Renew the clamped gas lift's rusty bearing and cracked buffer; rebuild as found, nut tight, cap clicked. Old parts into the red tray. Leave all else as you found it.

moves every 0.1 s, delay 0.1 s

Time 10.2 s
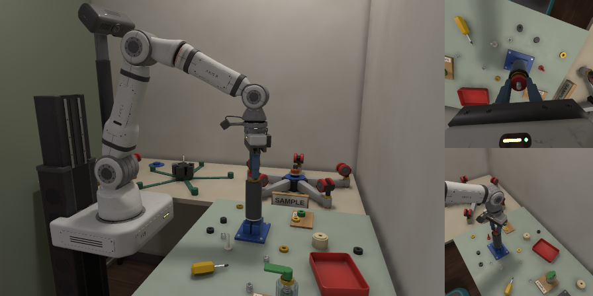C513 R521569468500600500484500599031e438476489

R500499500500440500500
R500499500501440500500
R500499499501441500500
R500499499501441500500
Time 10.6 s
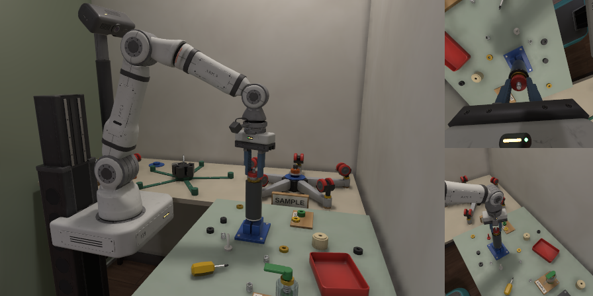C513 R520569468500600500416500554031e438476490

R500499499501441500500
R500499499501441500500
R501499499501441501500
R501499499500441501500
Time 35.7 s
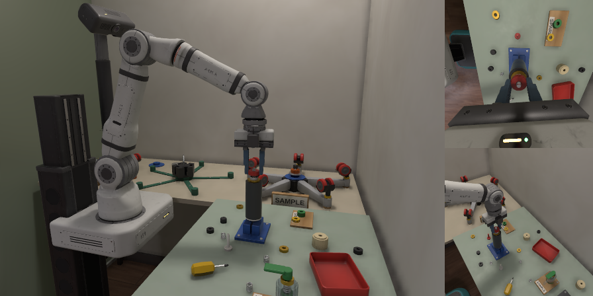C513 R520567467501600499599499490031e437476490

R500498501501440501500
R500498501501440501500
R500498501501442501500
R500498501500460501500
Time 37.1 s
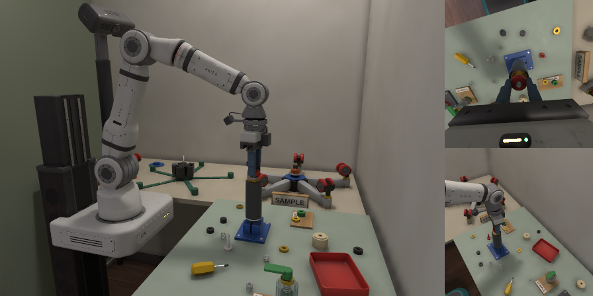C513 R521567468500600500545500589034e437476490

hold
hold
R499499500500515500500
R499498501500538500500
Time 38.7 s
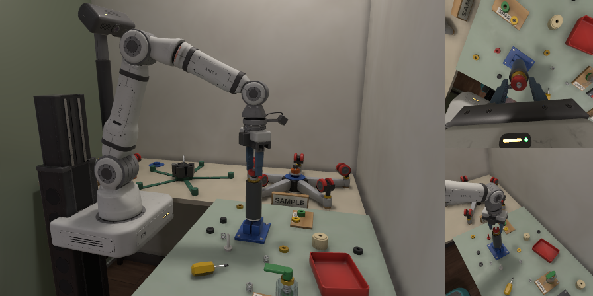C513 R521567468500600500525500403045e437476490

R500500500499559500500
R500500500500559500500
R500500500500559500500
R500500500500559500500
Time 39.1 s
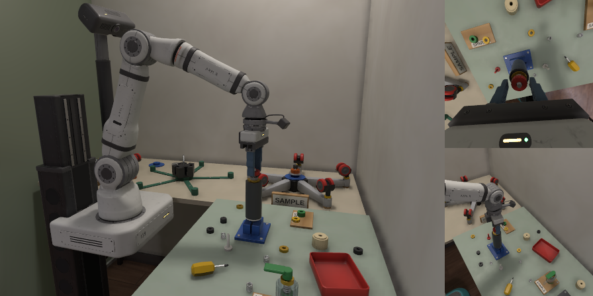C513 R521567468500600500445500417045e437476490

R500500500499559500500
R499500500499559500500
R500500500500559500500
R500500500500559499500
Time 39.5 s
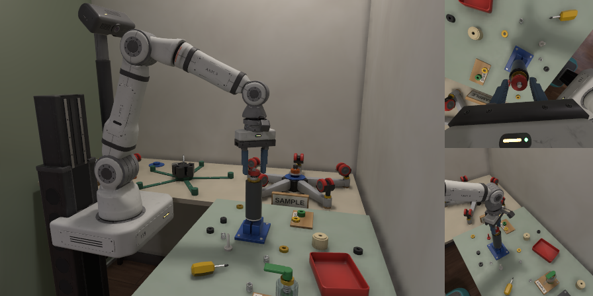C513 R520567468500600500401500485045e437476490

R500500500499559500500
R499499501499559500500
R500499500500559500500
R500500500500559499500
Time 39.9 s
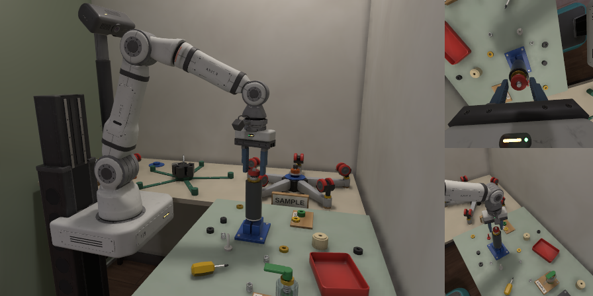C513 R520567468500600500422500563045e437476490

R500500500499559500500
R500500500499559500500
R500500500500545500500
R500500500500523500500
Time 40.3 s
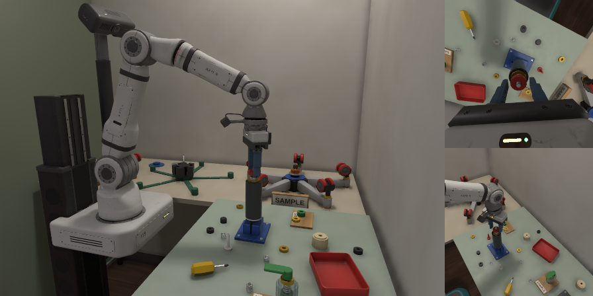C513 R521567468500600500493500600045e437476490

hold
R500500500500500500460
R500500500500499500460
R500500500500500500460
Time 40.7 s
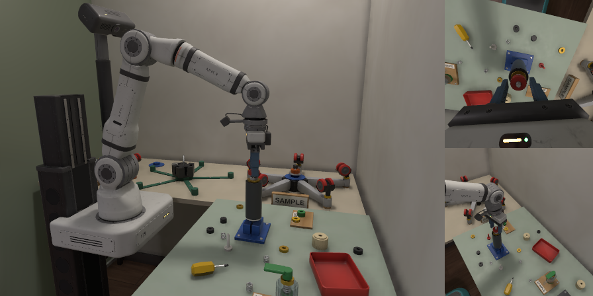C513 R521567468500600500504500600045e437476490

hold
R500500500500500500463
hold
hold
R500500500500485500500
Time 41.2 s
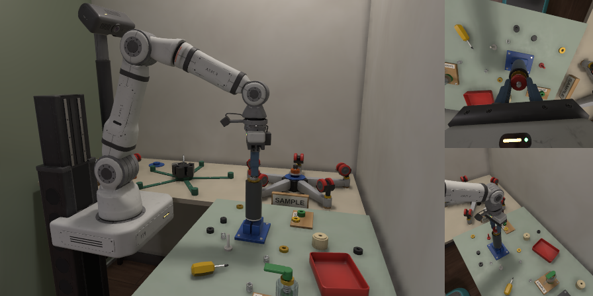C513 R521567468500600500504500600033e438476490

R500500500500463500500
R500499500501448500500
R500499500501443500500
R500499500501442500500
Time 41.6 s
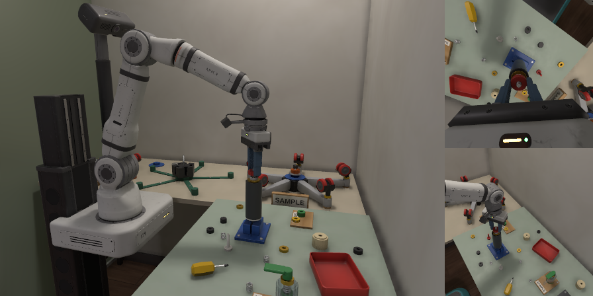C513 R521567468500600500463500593033e437476490

R500499500501442500500
R500499500501442500500
R500499500501442500500
R500499500501442501500
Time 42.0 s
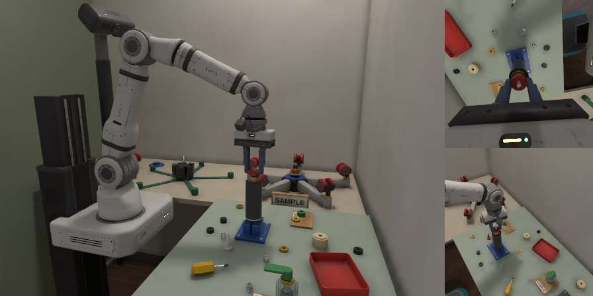C513 R520567468500600500407501536033e437476490

R500499499501443501500
R501499499501443501500
R501499500500442501500
R501499500500442500500
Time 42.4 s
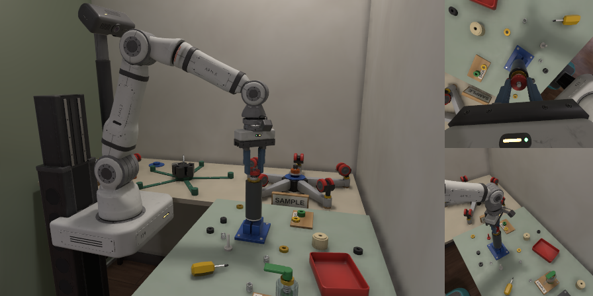C513 R520567468500600500410500457033e437476490

R501499500500442499500
R501499500501456499500
R501497500500478500500
hold
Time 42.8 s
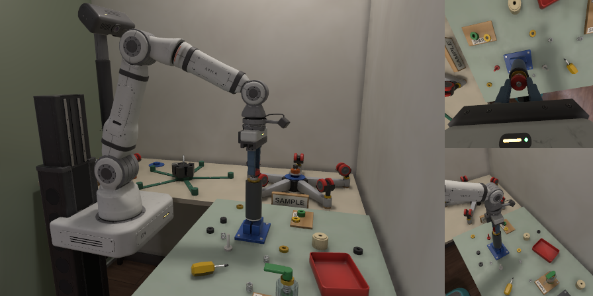C513 R520566468500600500464500407033e437476490

hold
hold
R501492500
R501484500
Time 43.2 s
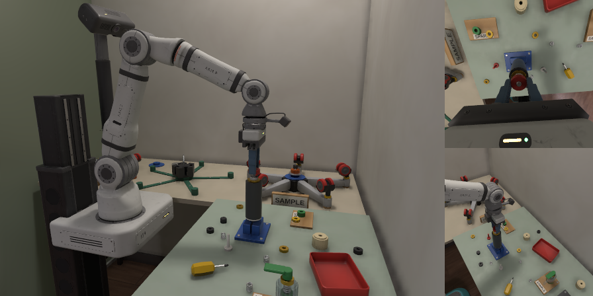C513 R520566468500600500469500405033e437476490

R500476502
R499473507
R493477519
R488485532
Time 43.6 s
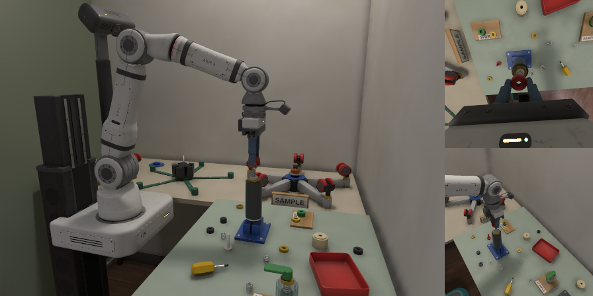C513 R520556470500600500469500405033e434475491

R484499543
R483511546
R484526542
R487537535
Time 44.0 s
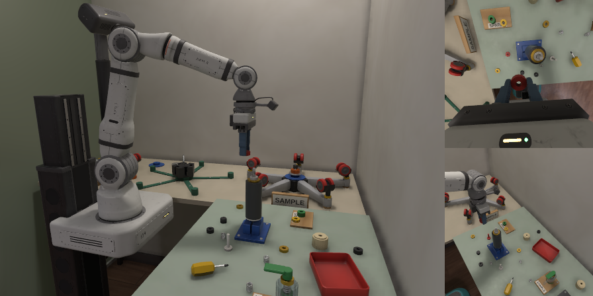C513 R514557487500600499468499405033e427473495

R490547526
R493551519
R495553513
R496553510
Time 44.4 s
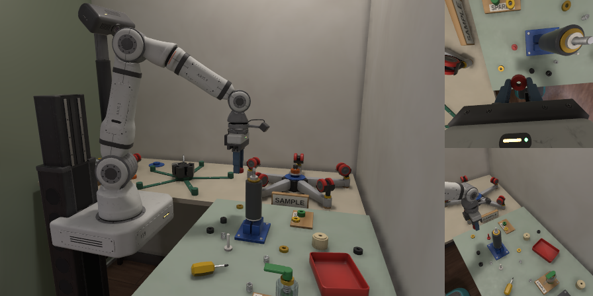C513 R510577497500600500468500405033e429473497

R497554507
R497554505
R498553503
R499549501
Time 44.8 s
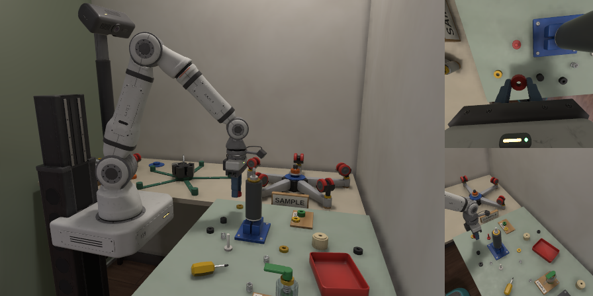C513 R509599499499600500468500405033e441477498

R500538500
R499527500
R499514500
R500507500500500499514
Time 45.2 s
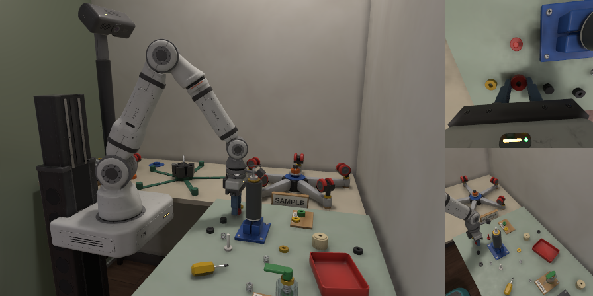C513 R509614500500600500468500405033e453481498

hold
hold
hold
hold
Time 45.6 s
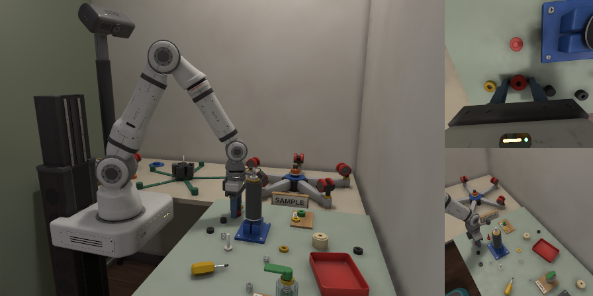C513 R509615500500600500468500405047e454482498

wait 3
R500492500500500500519
R500482500
R500468500
R500457499
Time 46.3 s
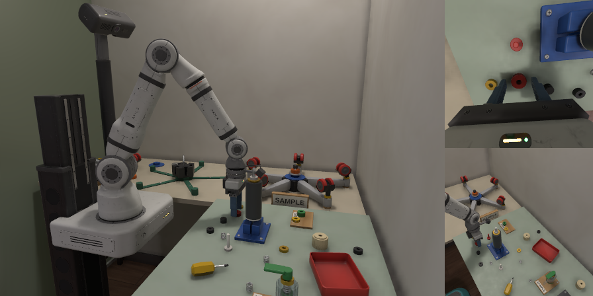C513 R509611500500600500468500405058e451481498

R501447498
R502444496
R503443494
R504444491500500501500
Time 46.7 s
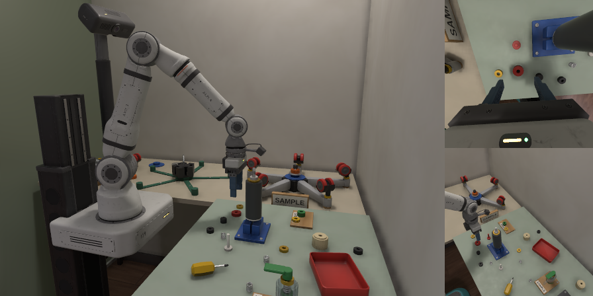C513 R509591499501600500468500405066e437475498

R505444487
R507446483
R510450476
R512457468
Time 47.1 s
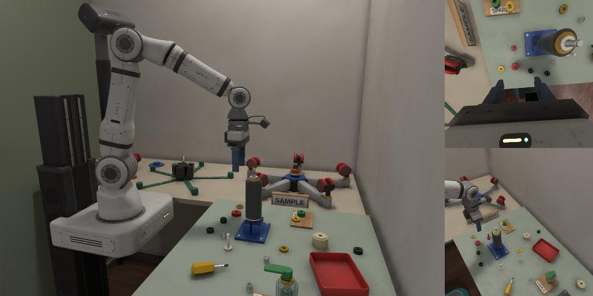C513 R511568494500600500468500405066e427473497

R515470459
R517484453
R517500455
R514512463
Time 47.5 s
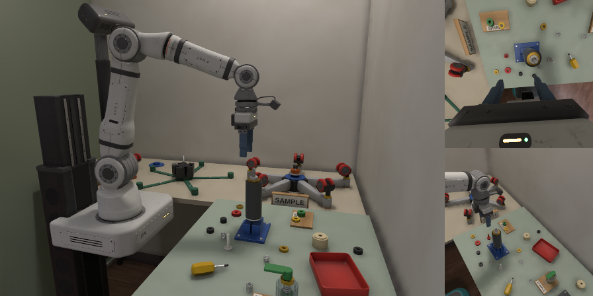C513 R516555478500600500469500405066e429473494

R508524478
R504533490
R500542498
R499544500
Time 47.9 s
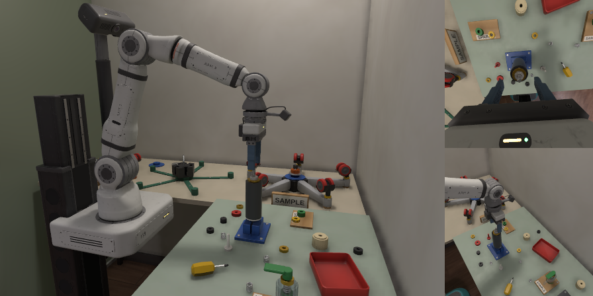C513 R521563468500600500468500405066e436475490

R499536500
R500523500
R500512501
R500505501
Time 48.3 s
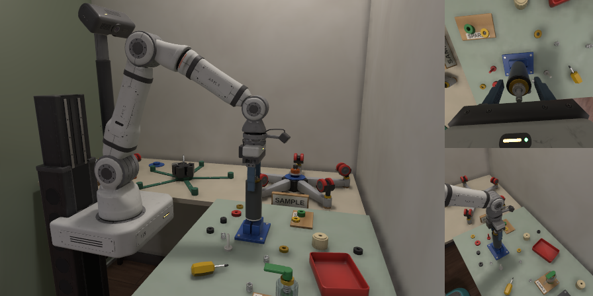C513 R521578468500600500468500405066e442477489

hold
hold
R500500500500500500460
R500500500500500500460
R500500500500500500460
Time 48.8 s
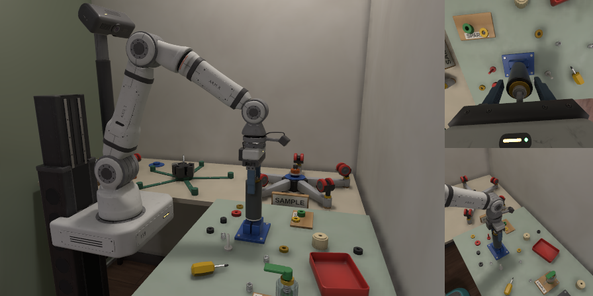C513 R521579468500600500468500405066e442477489

R500499500500500500460
R500499500500500500460
R500500500500500500490
R500500500500500500490
R500500500500500500490
hold
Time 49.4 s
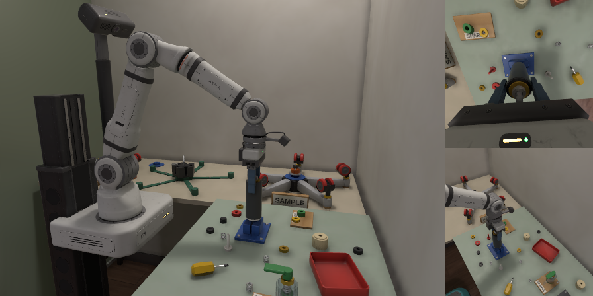C513 R521579468500600500468500405050e442477488

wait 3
R500494500
R500488500
R500478500
R500470500
R500459500
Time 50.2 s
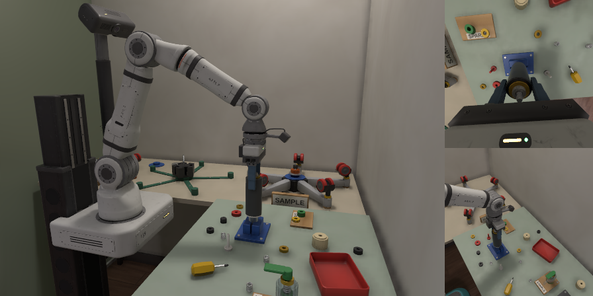C513 R521575468500600500468500405050e440477489

R500452500
R500446500
R501445499
R501448499
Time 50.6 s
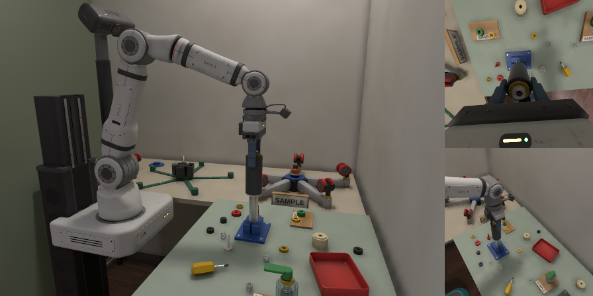C513 R520557468500600500468500405050e435475490

R500454500
R500463499
R500471497
R498481490
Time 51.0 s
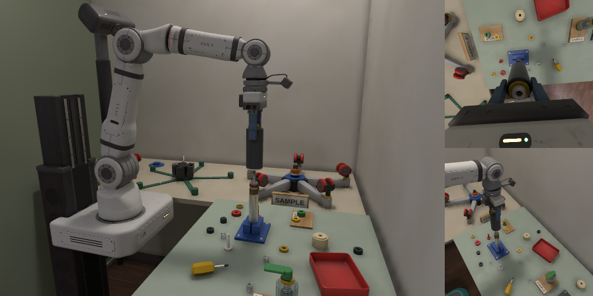C513 R520538468500600500469500405050e432474491

R496489483
R493498474
R492506466
R490515459
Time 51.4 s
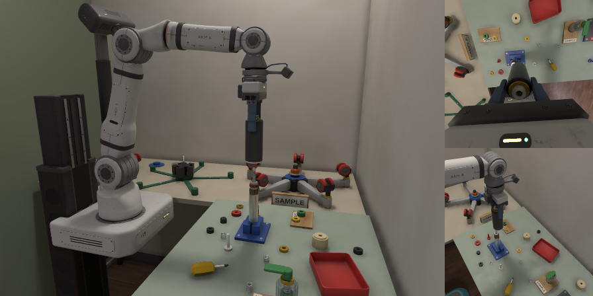C513 R519533461500600500469500405050e431474490

R489523455
R489531457500500500500
R490538462
R492544469
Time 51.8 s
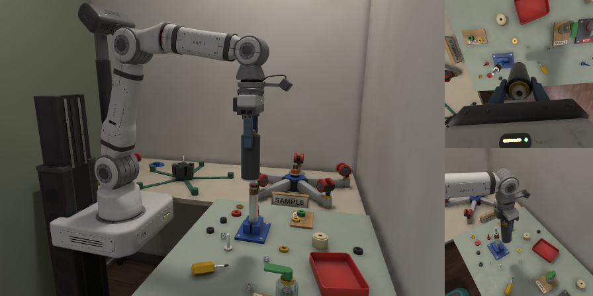C513 R515543444500600500469500405050e433475485

R493548475
R494551482
R496552487
R497552492
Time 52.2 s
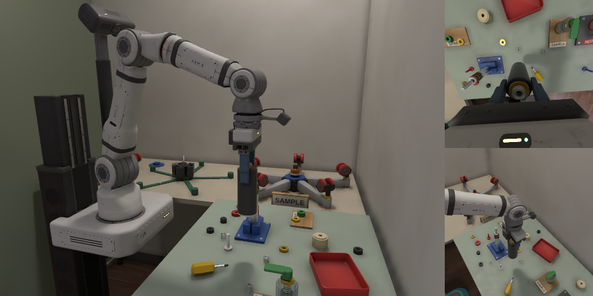C513 R512562433500600500469500405050e437477479

R498550495
R499543498
R499535500
R499525501
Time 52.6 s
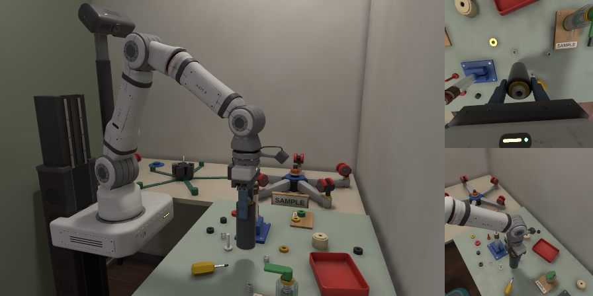C513 R512583430500600500468500405050e444481474

R499516501
R500508501
R500505500500500500516
hold
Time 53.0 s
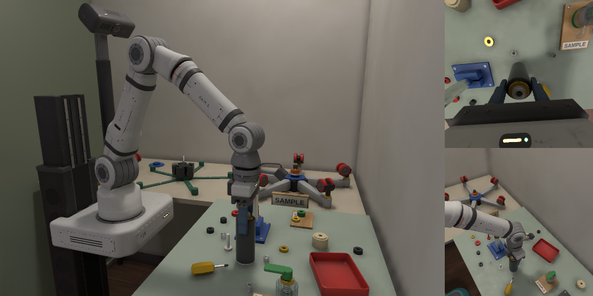C513 R512592430500600500468500405050e447482472

hold
hold
hold
hold
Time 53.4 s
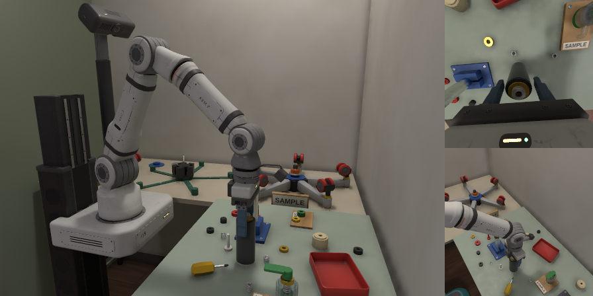C513 R512592430500600500468500405066e447483472

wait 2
R500492500
R500482500
R500469500
R501459502500500500470
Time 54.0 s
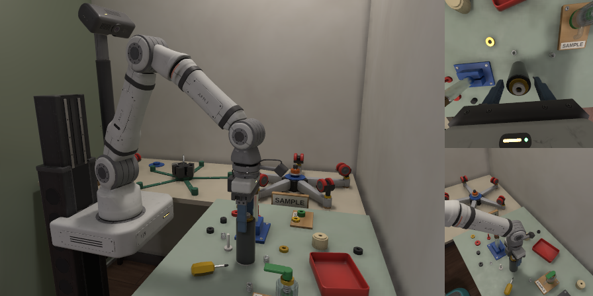C513 R511588430500600500468500405066e446482473

R503455511
R506456522
R508462534
R510467543
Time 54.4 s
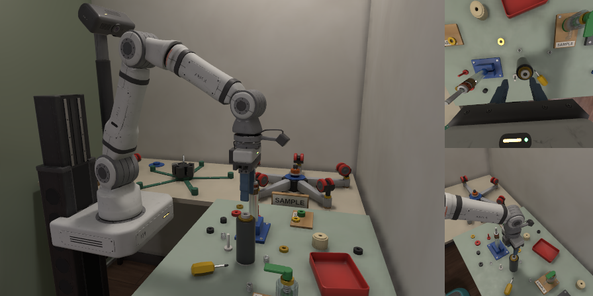C513 R513570436500600500468500405041e440478478

R512473549
R512477551
R512483549
R510490544
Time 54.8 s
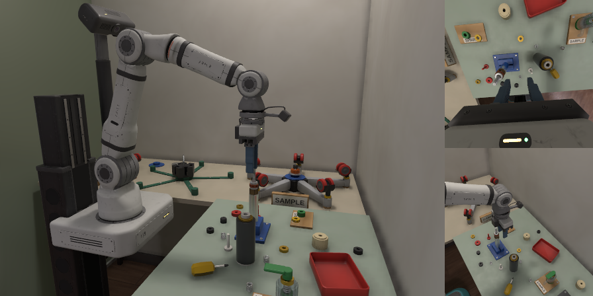C513 R518559456500600499468500405036e435475487

R507503532
R504516518
R502529507
R501536502
